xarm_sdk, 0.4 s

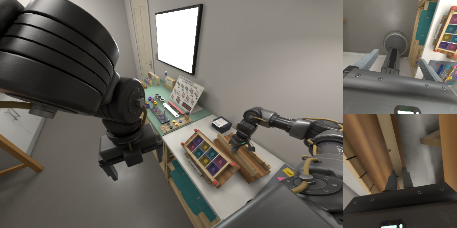R 372 -587 951, 0 0 -100, 7 100 0, 15. L 316 -20 1285, 0 0 -100, 0 -100 0, 110. Base. Camera 130 -36 1585, 73 -32 -60, -40 -91 0
right.set_servo_cartesian([371.7, -586.5, 951.2, -179.9, -0.1, 176.2])
right.set_gripper_position(118)
left.set_servo_cartesian([315.8, -19.6, 1284.6, -180.0, 0.0, 0.0])
left.set_gripper_position(850)
base.move(0.0, 0.0, 0.0)

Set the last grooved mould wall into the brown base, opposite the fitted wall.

right.set_servo_cartesian([372.1, -586.2, 940.7, -179.9, 0.1, 176.2])
right.set_gripper_position(0)
left.set_servo_cartesian([315.8, -19.5, 1284.6, -180.0, 0.0, 0.0])
base.move(-0.1, 0.0, 0.0)
